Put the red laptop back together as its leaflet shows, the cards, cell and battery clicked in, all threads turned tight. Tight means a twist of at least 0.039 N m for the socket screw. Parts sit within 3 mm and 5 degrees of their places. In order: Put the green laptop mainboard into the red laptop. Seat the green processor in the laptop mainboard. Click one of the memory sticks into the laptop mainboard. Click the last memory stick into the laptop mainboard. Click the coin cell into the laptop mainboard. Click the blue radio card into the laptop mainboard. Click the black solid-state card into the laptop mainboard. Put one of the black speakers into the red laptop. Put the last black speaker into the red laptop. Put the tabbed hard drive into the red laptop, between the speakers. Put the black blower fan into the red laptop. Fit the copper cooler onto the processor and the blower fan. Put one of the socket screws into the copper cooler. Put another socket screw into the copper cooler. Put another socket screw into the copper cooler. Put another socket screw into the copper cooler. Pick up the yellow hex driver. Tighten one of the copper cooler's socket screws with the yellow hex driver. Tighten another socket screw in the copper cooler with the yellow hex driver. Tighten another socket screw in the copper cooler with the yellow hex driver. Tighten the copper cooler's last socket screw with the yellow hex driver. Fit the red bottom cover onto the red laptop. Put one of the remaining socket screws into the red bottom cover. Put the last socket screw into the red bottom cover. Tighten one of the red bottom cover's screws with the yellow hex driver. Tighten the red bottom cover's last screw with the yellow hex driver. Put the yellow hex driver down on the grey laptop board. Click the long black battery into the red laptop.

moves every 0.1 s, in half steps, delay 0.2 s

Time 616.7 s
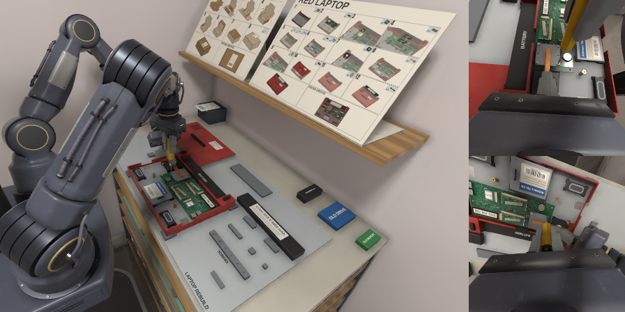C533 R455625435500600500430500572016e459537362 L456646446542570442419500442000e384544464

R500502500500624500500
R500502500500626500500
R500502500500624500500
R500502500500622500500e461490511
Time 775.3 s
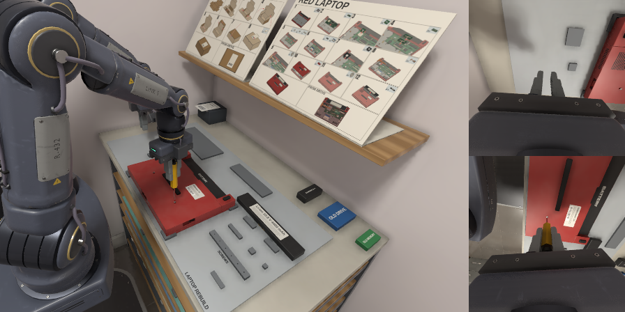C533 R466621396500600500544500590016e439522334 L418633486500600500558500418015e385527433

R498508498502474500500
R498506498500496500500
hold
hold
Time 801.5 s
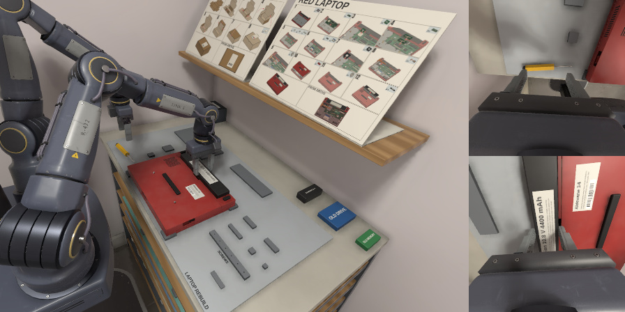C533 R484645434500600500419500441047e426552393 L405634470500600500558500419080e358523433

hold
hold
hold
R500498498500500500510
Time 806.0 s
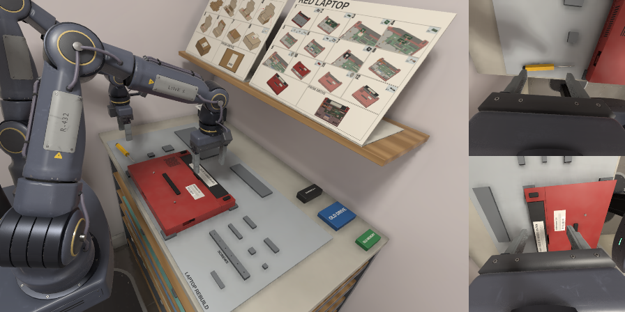C533 R491622412500600500419500441080e426536377 L405633470500600500558500419080e359523433

hold
hold
hold
hold
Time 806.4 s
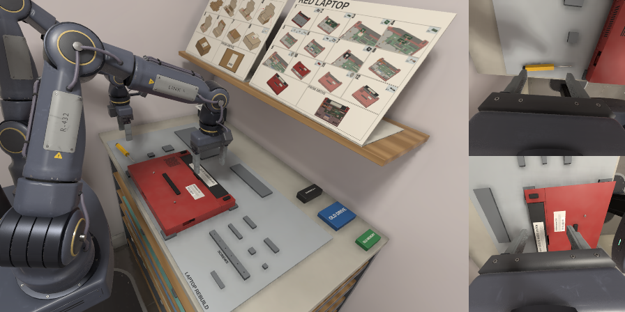C533 R491622412500600500419500441080e426536377 L405633470500600500558500419080e359523433

hold
hold
hold
hold
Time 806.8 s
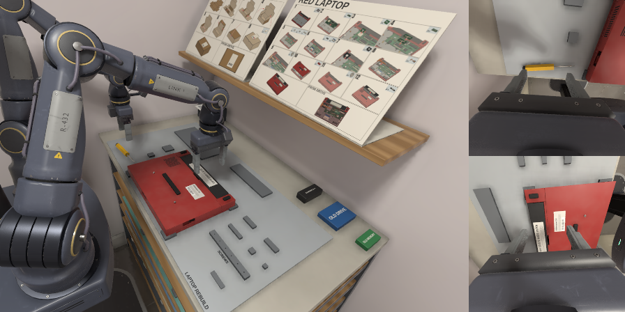C533 R491622412500600500419500441080e426536377 L405633470500600500558500419080e359523433

done
